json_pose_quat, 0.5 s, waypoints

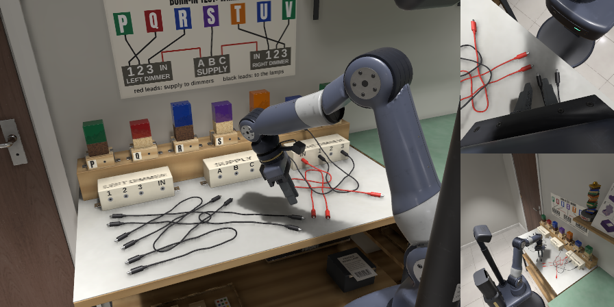R 426 126 72, -23 -36 -90, -84 55 -1, 24. Base. Camera -345 546 621, 86 -28 -43, -33 -94 -5
{"arm": {"position": [0.426, 0.126, 0.072], "rotation": [0.191, 0.464, -0.858, 0.107], "gripper": 0.024}, "base": [0.000, 0.000, 0.000]}

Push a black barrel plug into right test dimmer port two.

{"arm": {"position": [0.422, 0.120, 0.021], "rotation": [0.195, 0.443, -0.869, 0.100], "gripper": 0.000}}
